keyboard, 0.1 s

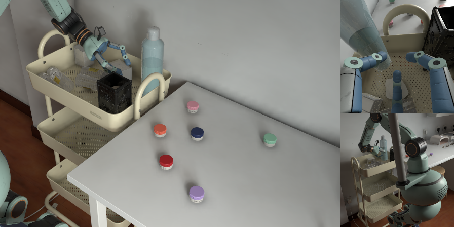R -126 734 1164, 78 46 -42, -62 56 -55, 41, tips 0 -30 147, 23 14 146, -24 14 147. Base. Camera 821, 4 62 78, 100 -6 0

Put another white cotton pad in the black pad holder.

> a4 f3 s3 i3 e2 x21 thumb 0 10 -2 index -12 -7 -5 middle 11 -7 -4
